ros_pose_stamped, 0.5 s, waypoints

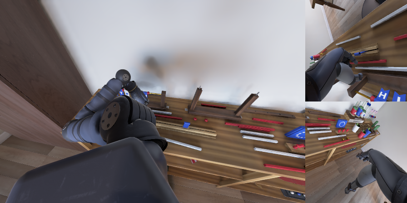R 511 -201 1177, 0 0 -100, 100 0 0, 96, tips 15 -12 123, 21 106 124, 4 106 125, -13 107 122, -28 104 102. L 176 520 1007, 47 39 -79, -7 91 40, 19, tips 15 -23 124, 15 -71 126, 7 -43 74, -10 -40 66, -22 -39 59. Base. Head 70 46. Camera 78 76 1488, 24 65 -72, 94 -34 0
right_pose: {position: {x: 0.5109, y: -0.2005, z: 1.1769}, orientation: {x: 0.707, y: 0.707, z: 0.000, w: 0.000}}
right_gripper: {position: 0.0960}
right_thumb: {thumb_x: 0.0150, thumb_y: -0.0120, thumb_z: 0.1231}
right_index: {index_x: 0.0211, index_y: 0.1056, index_z: 0.1242}
right_middle: {middle_x: 0.0040, middle_y: 0.1063, middle_z: 0.1253}
right_ring: {ring_x: -0.0125, ring_y: 0.1067, ring_z: 0.1216}
right_little: {little_x: -0.0281, little_y: 0.1044, little_z: 0.1022}
left_pose: {position: {x: 0.1764, y: 0.5199, z: 1.0072}, orientation: {x: 0.014, y: 0.947, z: 0.208, w: 0.244}}
left_gripper: {position: 0.0191}
left_thumb: {thumb_x: 0.0150, thumb_y: -0.0227, thumb_z: 0.1243}
left_index: {index_x: 0.0154, index_y: -0.0708, index_z: 0.1259}
left_middle: {middle_x: 0.0066, middle_y: -0.0430, middle_z: 0.0743}
left_ring: {ring_x: -0.0099, ring_y: -0.0401, ring_z: 0.0658}
left_little: {little_x: -0.0216, little_y: -0.0387, little_z: 0.0593}
base: {forward: 0.0000, left: 0.0000, turn_left: 0.000}
head: {pan: 1.222, tilt: 0.801}

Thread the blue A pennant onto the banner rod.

right_pose: {position: {x: 0.5110, y: -0.2006, z: 1.1768}, orientation: {x: 0.707, y: 0.707, z: 0.000, w: 0.000}}
left_pose: {position: {x: 0.2133, y: 0.4587, z: 0.9639}, orientation: {x: 0.276, y: 0.921, z: 0.065, w: 0.266}}
left_gripper: {position: 0.0190}
left_thumb: {thumb_x: 0.0151, thumb_y: -0.0228, thumb_z: 0.1243}
left_index: {index_x: 0.0154, index_y: -0.0706, index_z: 0.1258}
left_middle: {middle_x: 0.0066, middle_y: -0.0430, middle_z: 0.0745}
left_ring: {ring_x: -0.0100, ring_y: -0.0400, ring_z: 0.0659}
left_little: {little_x: -0.0213, little_y: -0.0385, little_z: 0.0587}
head: {pan: 1.220, tilt: 0.800}
